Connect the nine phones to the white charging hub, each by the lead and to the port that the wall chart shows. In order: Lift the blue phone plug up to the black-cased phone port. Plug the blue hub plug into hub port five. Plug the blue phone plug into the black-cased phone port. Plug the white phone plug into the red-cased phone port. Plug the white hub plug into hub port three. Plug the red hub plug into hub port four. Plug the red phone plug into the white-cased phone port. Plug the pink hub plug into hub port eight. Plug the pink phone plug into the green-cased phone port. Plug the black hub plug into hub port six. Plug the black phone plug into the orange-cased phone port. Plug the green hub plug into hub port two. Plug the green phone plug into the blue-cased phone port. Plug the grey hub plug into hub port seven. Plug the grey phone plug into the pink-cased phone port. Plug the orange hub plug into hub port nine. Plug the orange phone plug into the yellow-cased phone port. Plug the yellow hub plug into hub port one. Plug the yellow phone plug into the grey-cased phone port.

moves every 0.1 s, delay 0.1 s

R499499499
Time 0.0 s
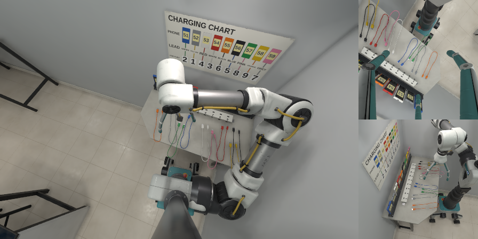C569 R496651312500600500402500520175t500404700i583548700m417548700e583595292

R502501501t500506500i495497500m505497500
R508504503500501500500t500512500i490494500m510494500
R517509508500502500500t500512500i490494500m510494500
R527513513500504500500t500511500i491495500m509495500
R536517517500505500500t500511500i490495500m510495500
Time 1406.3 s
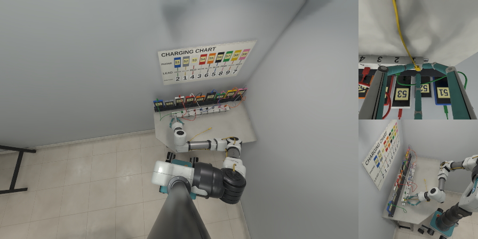C569 R492758353485567573408463515027t500480700i517510700m483510700e591725291

R503502499503493501500t500505500i495497500m505497500
R506504498505489502500t500505500
R507505498507488503500t500505499i493496498m507496498e536485487
R508505498508486503500t500514495i483490493m517490493e539483484
R508505498508486503500t500501500i501500500m499500500
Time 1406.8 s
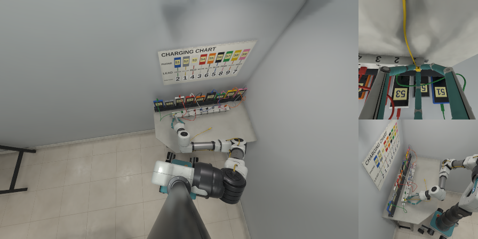C569 R493759353476563574408461504014t500486699i511507699m489507699e599722288

R506506498506489502500t500496502
R503506498503493501500
R500506499i502502501m498502501
R499505501501499500500
hold
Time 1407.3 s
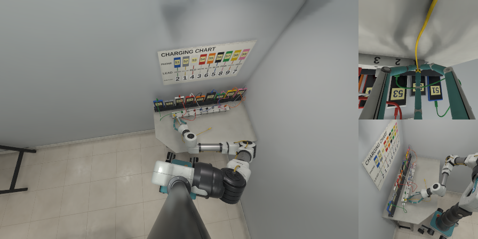C569 R495762353464557574410459488014t500487700i512507699m488507699e608718282

hold
hold
Rt500503500i498499500m502499500
Rt500505500i496497500m504497500
Rt500505500i496497500m504497500
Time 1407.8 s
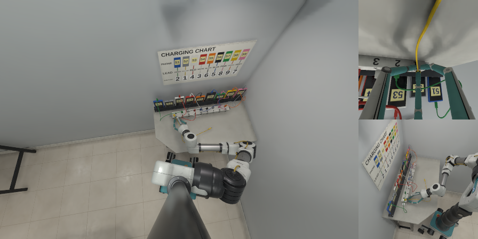C569 R495762353464556575410459487012t500488700i511506700m489506700e608718282

Rt500505500i496498500m504497500
Rt500505500i495498500m505497500
Rt500506500i495498500m505497500
Rt500507499i495497499m506496499
Rt500508499i494496499m508496498
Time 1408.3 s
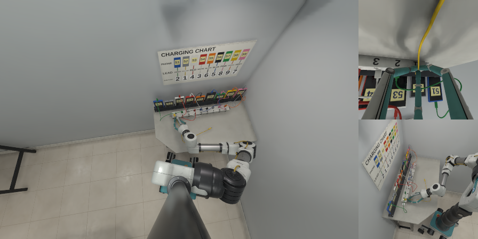C569 R495762353464556575410459487003t500494701i507504701m492505701e608718282

Rt500503498i498498499m508495498
Rt500507497i494496497m507495496
Rt500512495i488492495m513492494
Rt500515494i484490493m517490492
hold
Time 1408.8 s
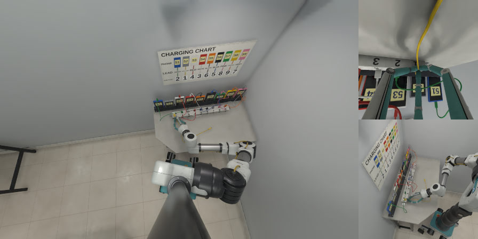C569 R495762353464556575410459487001t500495701i506505700m493505701e608718282

hold
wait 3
R499498498
R499495497499500500500
R499491495495500498500
R499486494490500495500
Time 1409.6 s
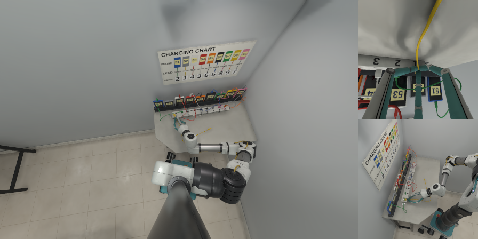C569 R495762353464556574410459487001t500495700i506505700m494504701e609718282

R499483493484500492500
R498481492480500490500
R498483492479500489500e487474541
R498485493481500490500e487475537
R498490495487500493500
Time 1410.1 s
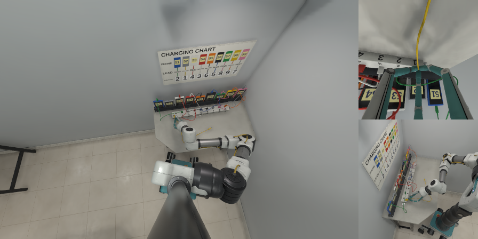C569 R495756349472576558405468497001t500495700i506505700m494504701e604709297

hold
hold
hold
hold
hold
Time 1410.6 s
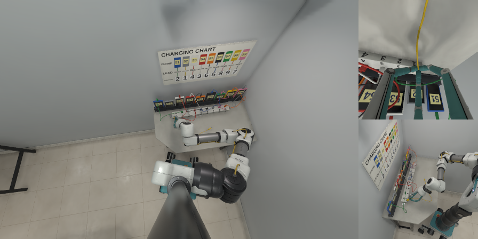C569 R495755347475582551404472499001t500495700i506505700m494505701e602707300

R499499499
R499498499498501499500
R499496500493504498500
R498493501488508496500
R497491501483511494500
R497490502480513493500
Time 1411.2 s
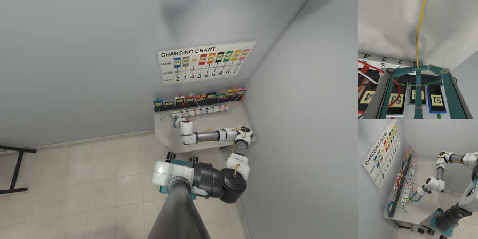C569 R496754347479586547404474505001t500495700i506505700m494505701e600706303

R498490504479515493500
R498491507478515493500
R498493510478514494500e476477526
R498496511479513495500e483468526
R498499511482511496500e488464524
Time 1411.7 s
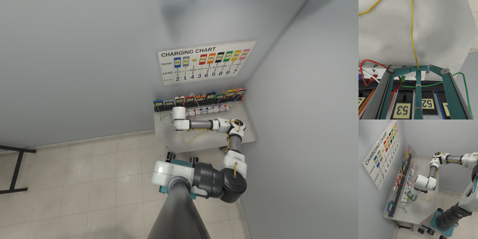C569 R496752348495598521406488531001t500495700i506505700m494505701e587701314

R498502511487508497500e492473516
R498503512e494485509
R498503514e497494504
R497501515e496497503
R497499515e496497503
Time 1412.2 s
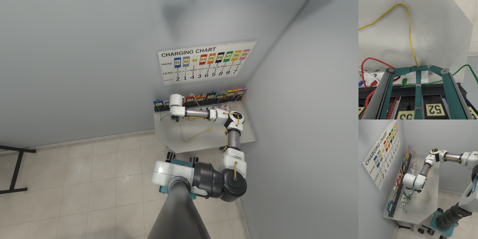C569 R497753352500600503409499542001t500495700i506505700m494505701e583690321

R496498513
R497497511
R497496509
R498495508
R498496506
